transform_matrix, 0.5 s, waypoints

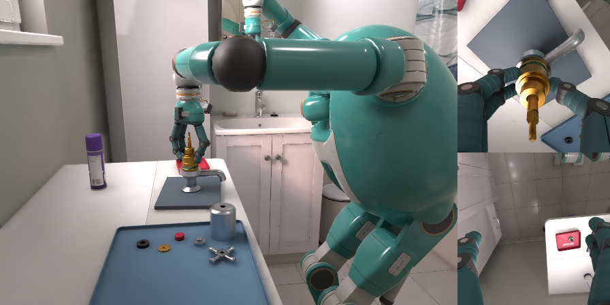R 275 -343 329, 0 0 -100, 0 100 0, 126, tips 0 -75 146, 12 74 147, -12 74 147. L 491 24 107, 0 0 -100, -71 71 0, 32, tips 0 25 145, 12 -23 146, -12 -25 147. Base. Camera 469 931 374, -8 -96 -28, -100 9 0
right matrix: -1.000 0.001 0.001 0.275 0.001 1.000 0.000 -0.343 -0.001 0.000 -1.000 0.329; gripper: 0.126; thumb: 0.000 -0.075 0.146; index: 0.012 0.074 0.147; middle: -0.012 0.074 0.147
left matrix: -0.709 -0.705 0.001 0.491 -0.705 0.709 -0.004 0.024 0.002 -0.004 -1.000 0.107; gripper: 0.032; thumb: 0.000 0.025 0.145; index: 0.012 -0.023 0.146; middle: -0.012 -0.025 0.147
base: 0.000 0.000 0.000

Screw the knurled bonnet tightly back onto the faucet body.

left matrix: -0.633 -0.774 0.003 0.491 -0.774 0.633 -0.005 0.025 0.001 -0.006 -1.000 0.108; gripper: 0.046; thumb: 0.000 0.033 0.145; index: 0.012 -0.032 0.147; middle: -0.012 -0.032 0.147
